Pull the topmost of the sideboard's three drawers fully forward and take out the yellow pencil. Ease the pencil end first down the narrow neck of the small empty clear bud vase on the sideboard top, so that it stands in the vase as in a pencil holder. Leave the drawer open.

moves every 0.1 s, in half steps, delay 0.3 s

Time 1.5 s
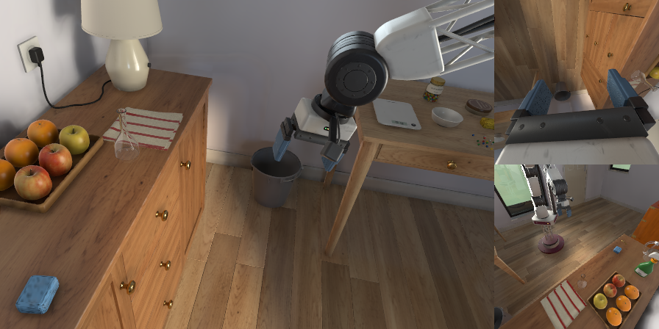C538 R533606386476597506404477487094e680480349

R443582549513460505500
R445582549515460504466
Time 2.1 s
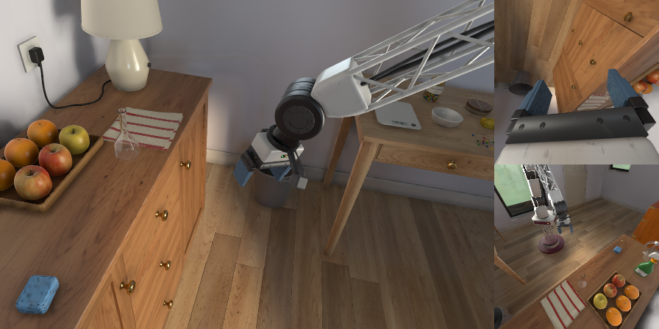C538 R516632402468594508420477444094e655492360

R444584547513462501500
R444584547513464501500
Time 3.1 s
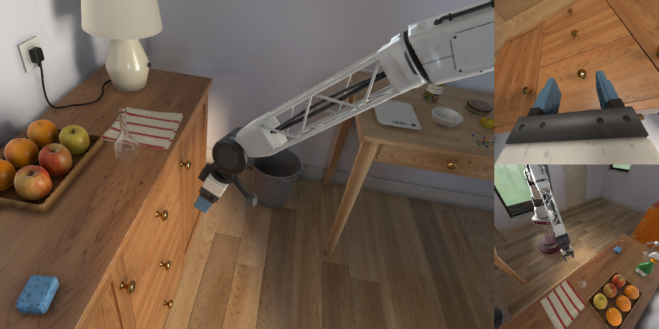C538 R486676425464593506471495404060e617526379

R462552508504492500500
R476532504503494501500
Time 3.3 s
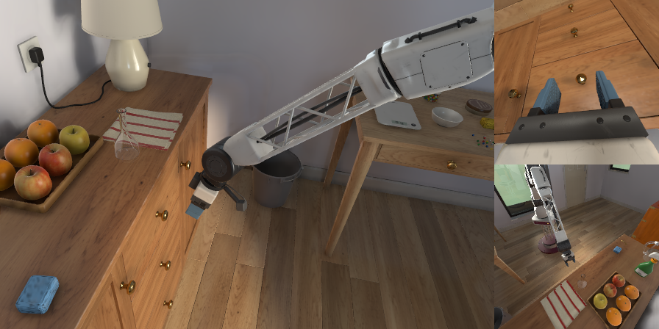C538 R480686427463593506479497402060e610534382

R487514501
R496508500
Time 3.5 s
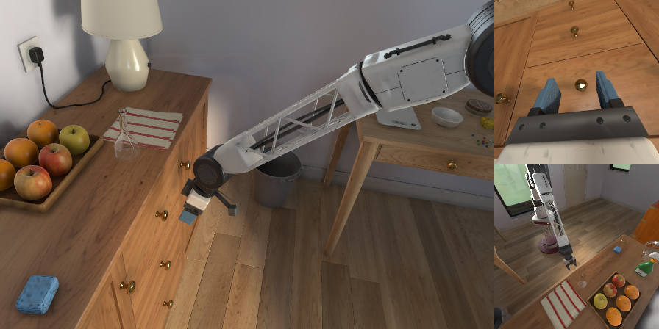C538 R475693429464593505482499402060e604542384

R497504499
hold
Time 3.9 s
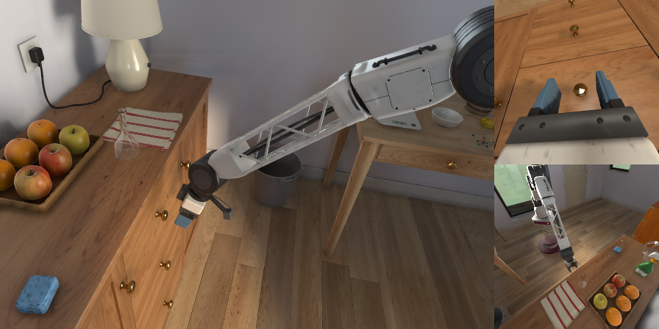C538 R472696429463593506484500401060e601546385

R490504502
R479512503
R463522506
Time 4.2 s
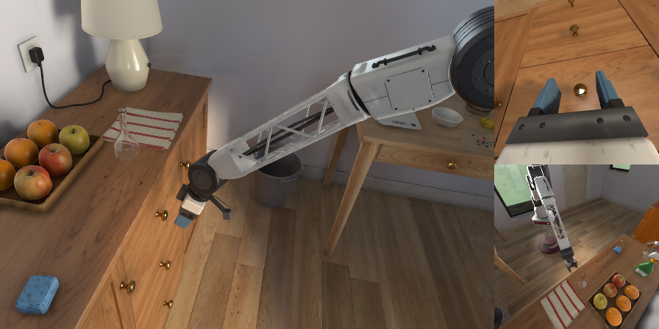C538 R472696429463593506484500401060e601546385

R450528507
R452526506
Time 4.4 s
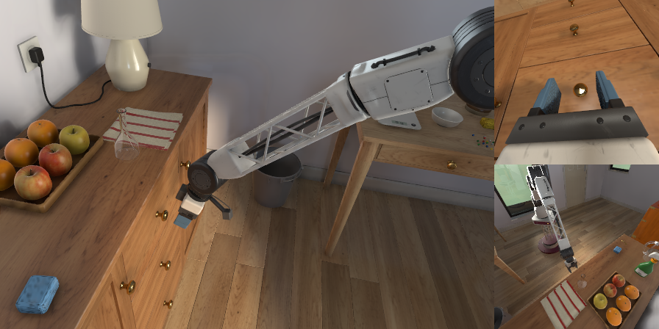C538 R471696429463593506484500401060e600547385

R461520506
R469514505
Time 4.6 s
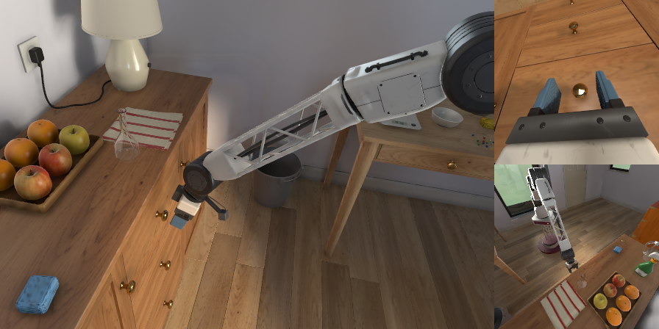C538 R468699430463593506484500401060e598551386

R479510503500500500460
R487506501500500500460
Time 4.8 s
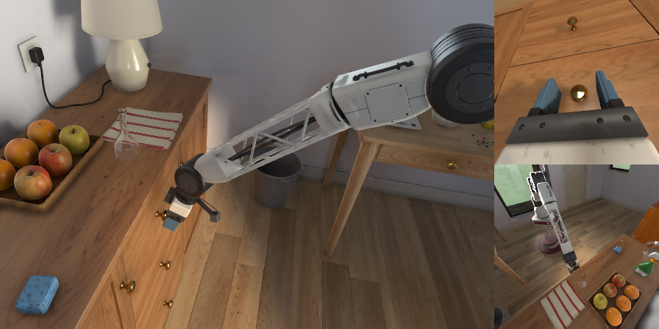C538 R463702431463593506484500401060e594556386

R494504501500500500460
hold
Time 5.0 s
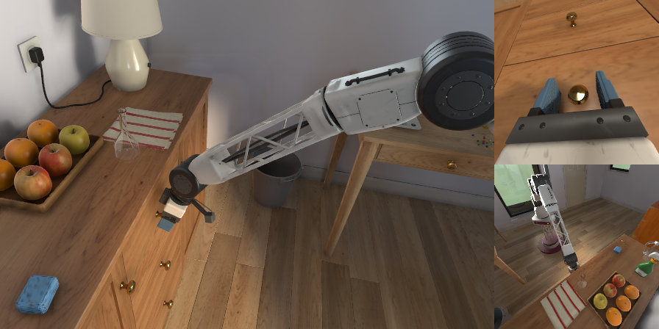C538 R459703431463593506484500401060e592559387

hold
R500500500500500500460
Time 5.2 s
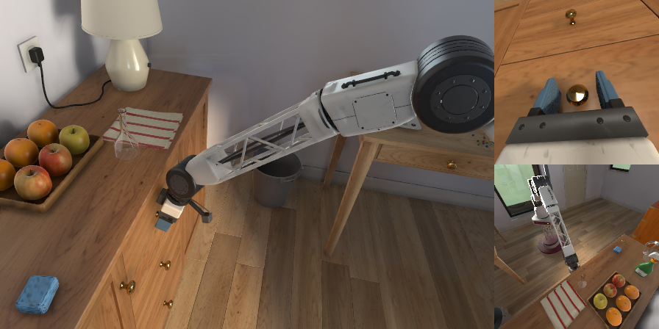C538 R458704431463593506484500401060e591560387

R499500498500500500466
hold
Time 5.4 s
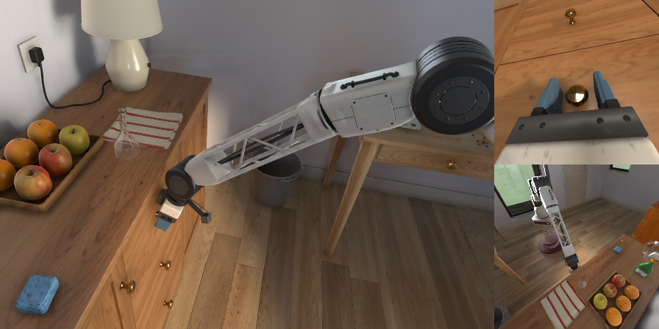C538 R457704431463593506484500401046e591561387

hold
R507500497
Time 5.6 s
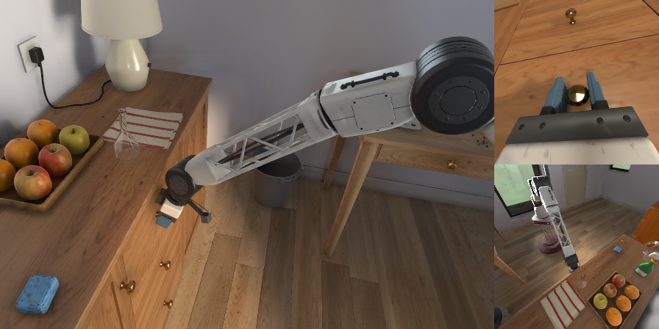C538 R458704432463593505484500401034e591561387

R518500496
R536500493
R555500491
R573500487
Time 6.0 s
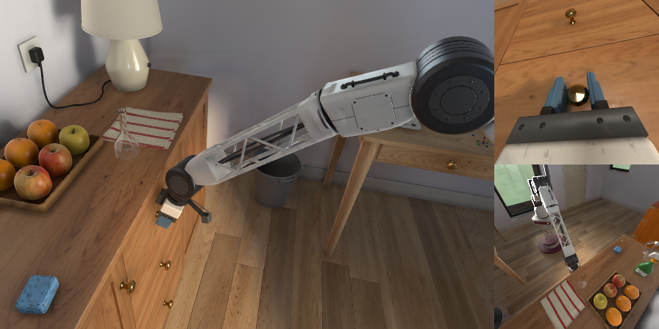C538 R458704432463593506484500401034e591560387

R587500485
R600500484
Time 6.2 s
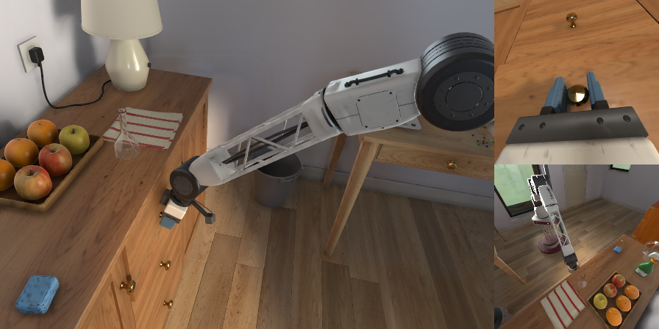C538 R462704431463593506484500401034e593559387

R604500482
R606500483
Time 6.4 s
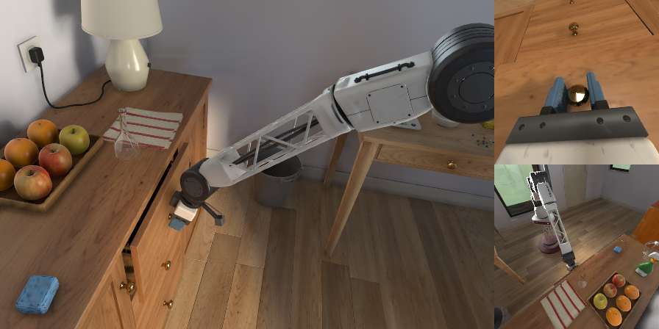C538 R469704430463593506484500401034e596554387

R606500481
R606500481
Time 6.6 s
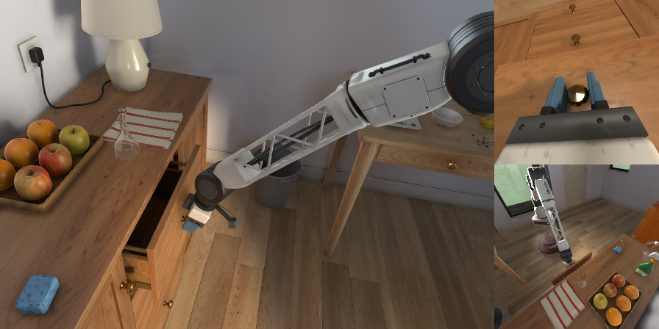C538 R479704428462593506484500401034e600549386

R606500481
R606498481
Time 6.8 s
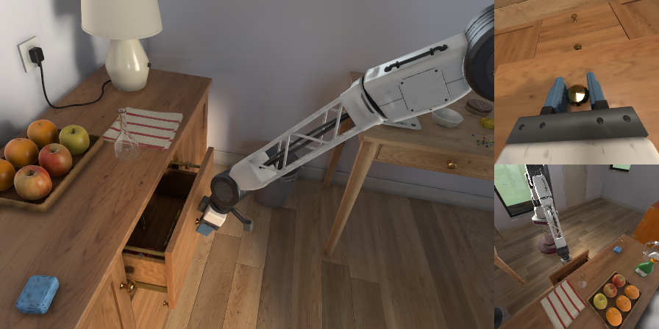C538 R490704427462593506485500401034e605544385

R607498480
R606498481
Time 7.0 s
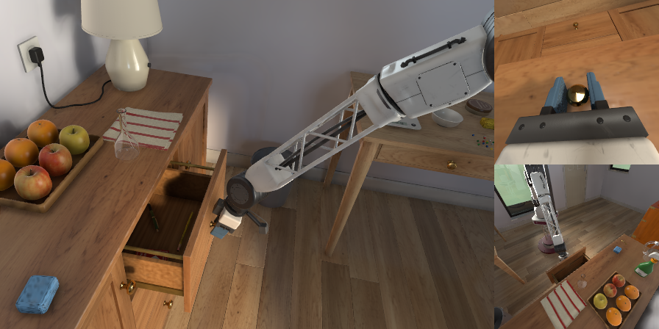C538 R500704425463593506485500401034e611539385

R606498481
R595498482
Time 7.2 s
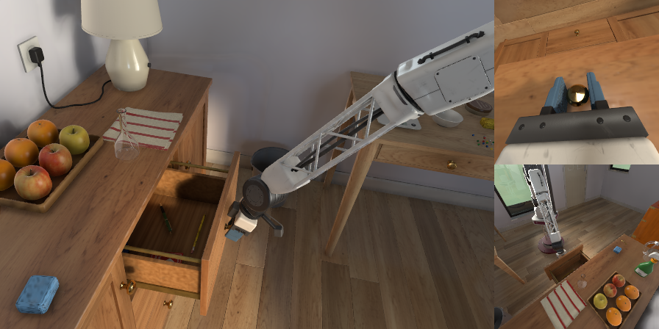C538 R511704423463593506484500401034e616535384

R583498485
R566498486
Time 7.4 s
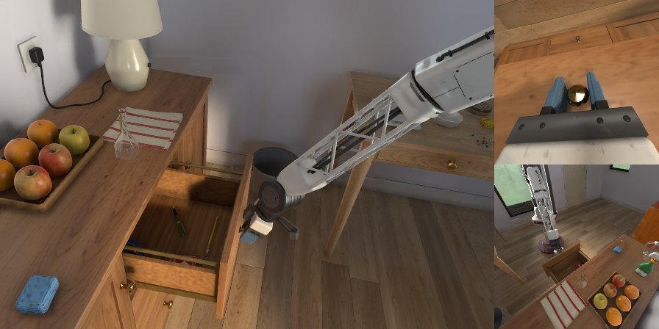C538 R521704422463593506485500401034e622532383

R552498490
R542500490
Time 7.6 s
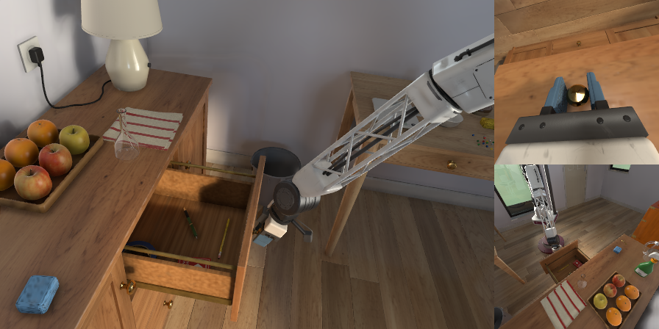C538 R530704420463593506485500401034e628529382

R535500491
R529500491
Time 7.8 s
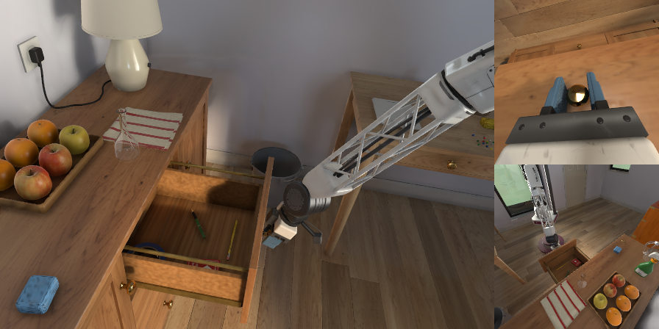C538 R536704420463593506485500401034e633528381

R525500493
Re504490498
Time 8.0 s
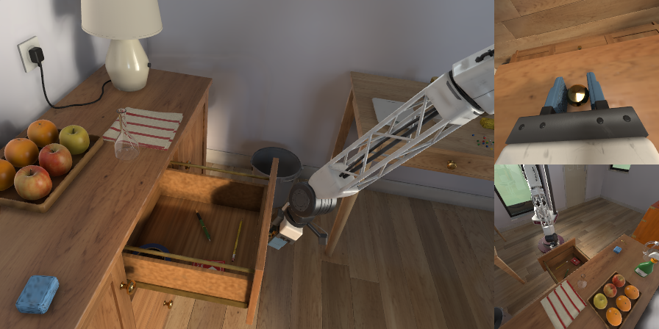C538 R539704419463593506485500401034e636528380

hold
hold
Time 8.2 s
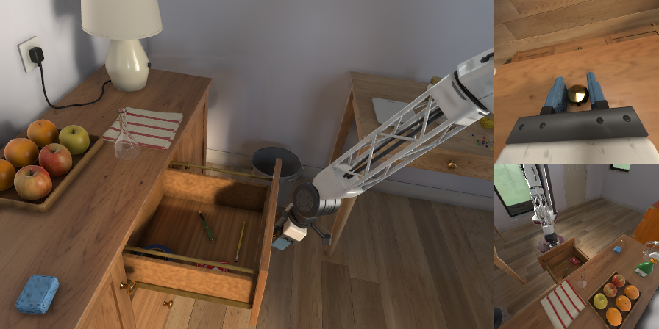C538 R541704419463593506485500401034e638527380

R509500496500500500514
R505500496500500500520
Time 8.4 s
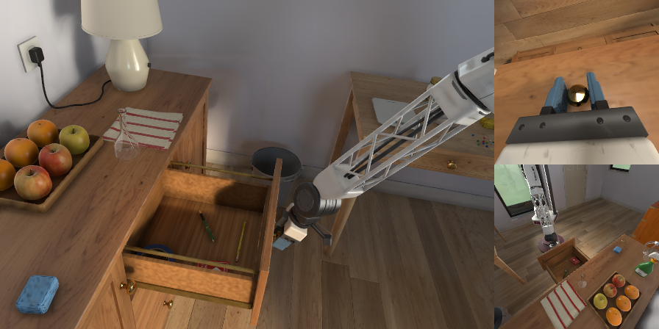C538 R541704419463593506485500401034e638527380

hold
hold
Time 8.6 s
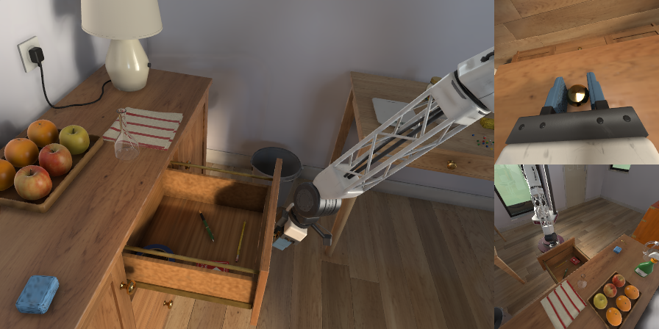C538 R541704419463593506485500401034e638527380

hold
hold
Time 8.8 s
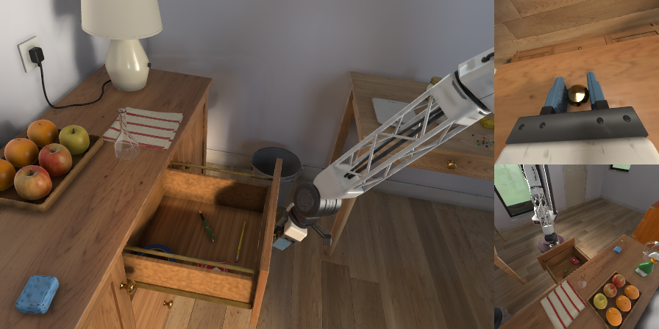C538 R541704419463593506485500401034e638527380

hold
R500498500
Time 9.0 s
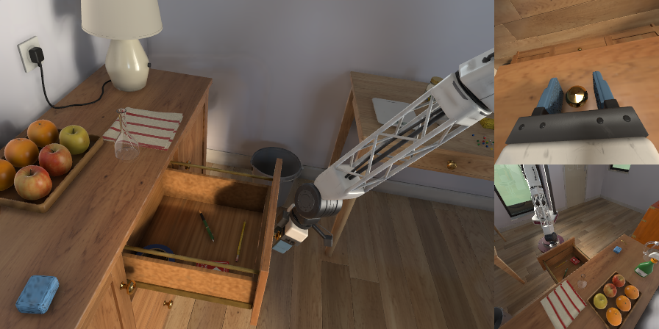C538 R542704418463593506485500401054e638527379

R506490499501500497500
R514478498499500494500
R527458497498502490500
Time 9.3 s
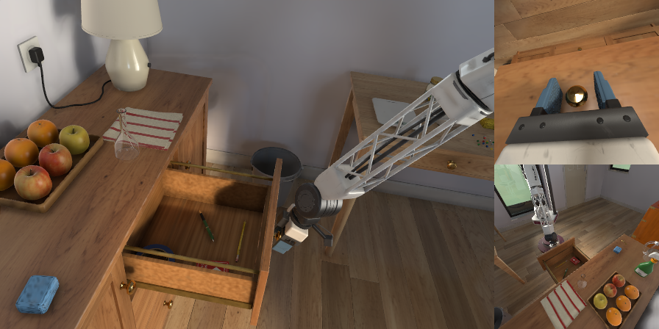C538 R542704418463593506485500401054e638527379

R537440494496504486500
R533424496496514486500
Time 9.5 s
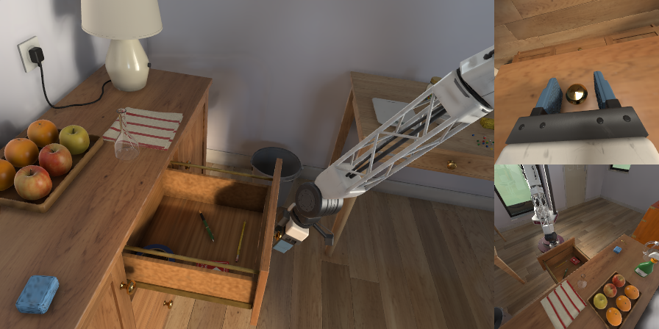C538 R543702418464593506485500401054e638525379

R525420498496524486500
R515420500497532488500
